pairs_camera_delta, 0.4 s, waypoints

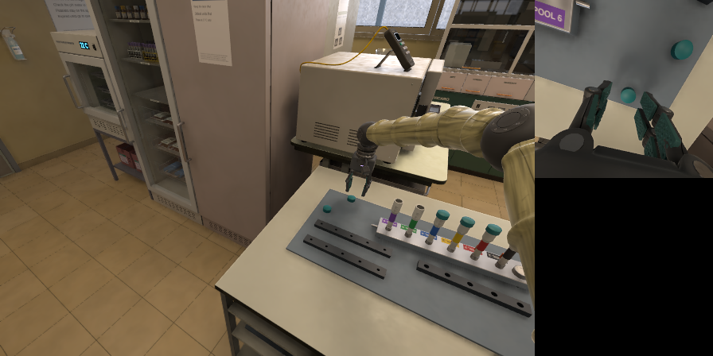R 358 38 996, 0 83 56, -87 -27 41, 49. Base. Camera 671, 0 -83 -56

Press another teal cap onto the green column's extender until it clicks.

position x=-6 y=+18 z=+24 rotation rx=+0.5 ry=+0.7 rz=-0.1 | base forward=+0 left=+0 turn_left=+0.0
